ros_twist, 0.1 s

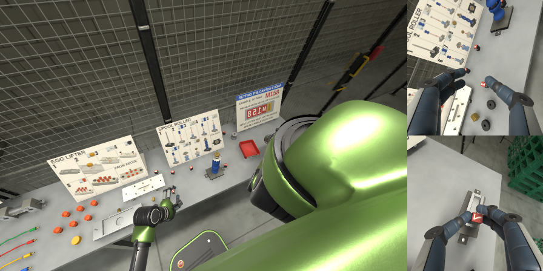R 314 -818 95, -16 -73 -67, -91 -15 38, 11, tips 0 -14 145, 12 10 145, -12 17 147. L 391 -64 151, 60 -55 -58, -73 -8 -68, 34, tips 0 26 145, 12 -25 146, -12 -25 146. Base. Head -34 52. Camera 95 -45 965, 51 -34 -79, -56 -83 0

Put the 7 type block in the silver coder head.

right_twist: {linear: {x: -0.011, y: -0.023, z: -0.051}, angular: {x: 0.00, y: 0.01, z: -0.09}}
right_gripper: {position: 0.000}
right_thumb: {thumb_x: 0.000, thumb_y: 0.000, thumb_z: 0.000}
right_index: {index_x: 0.000, index_y: 0.000, index_z: 0.000}
right_middle: {middle_x: 0.000, middle_y: 0.000, middle_z: 0.000}
left_twist: {linear: {x: 0.000, y: 0.000, z: 0.000}, angular: {x: 0.00, y: 0.00, z: 0.00}}
left_gripper: {position: 0.034}
left_thumb: {thumb_x: 0.000, thumb_y: 0.000, thumb_z: 0.000}
left_index: {index_x: 0.000, index_y: 0.000, index_z: 0.000}
left_middle: {middle_x: 0.000, middle_y: 0.000, middle_z: 0.000}
cmd_vel: {linear: {x: 0.000, y: 0.000}, angular: {z: 0.00}}
head: {pan: 0.00, tilt: 0.00}
